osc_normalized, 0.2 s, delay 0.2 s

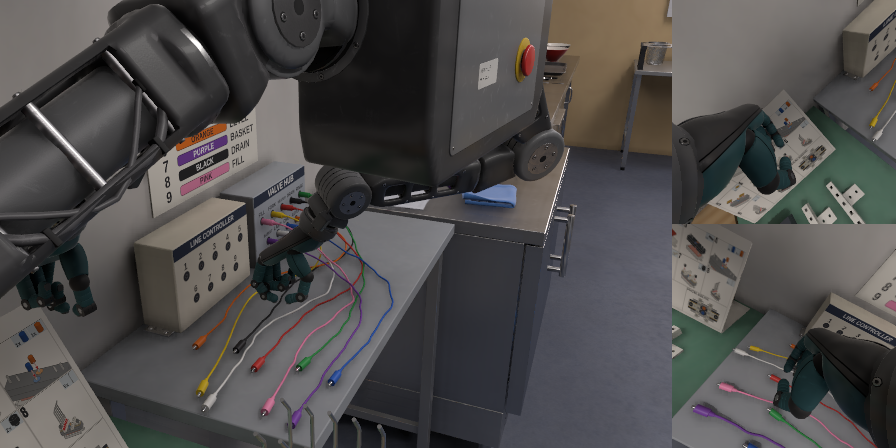R 271 -76 142, -13 17 -98, 97 21 -9, 5, tips 17 33 106, 18 61 108, 6 43 74, -10 40 66. L 334 258 266, -21 0 -98, -98 1 21, 8, tips 17 -30 107, 18 -64 108, 6 -44 74, -10 -40 66. Base. Camera -306 647 672, 50 -77 -39, -84 -55 0

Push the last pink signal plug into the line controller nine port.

[-0.039, 0.105, -0.203, 0.060, -0.023, 0.067, 0.90, 0.000, 0.000, 0.000, 0.000, 0.000, 0.000, 0.000, 0.000, 0.000, 0.000, 0.000, 0.000, 0.000, 0.000, 0.000, 0.000, 0.000, 0.000, 0.82, 0.000, 0.000, 0.000, 0.000, 0.000, 0.000, 0.000, 0.000, 0.000, 0.000, 0.000, 0.000, 0.000, 0.000, 0.000]
